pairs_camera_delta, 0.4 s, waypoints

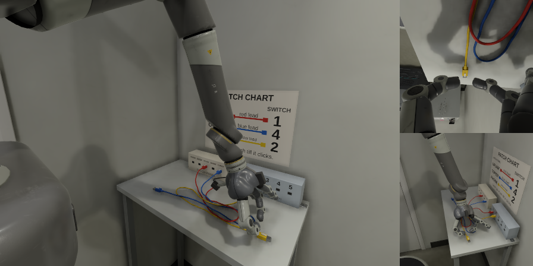R 172 265 534, 37 93 3, 51 -23 83, 24, tips 0 -25 158, 30 125 157, 0 23 160, -30 124 157. Camera 421, 1 -97 -23

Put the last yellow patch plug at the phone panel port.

position x=-1 y=+28 z=+5 rotation rx=-0.3 ry=+0.8 rz=+0.5 grip=+1 thumb thumb_x=+0 thumb_y=+0 thumb_z=+0 index index_x=+0 index_y=+0 index_z=+0 middle middle_x=+0 middle_y=+0 middle_z=+0 ring ring_x=+0 ring_y=+0 ring_z=+0
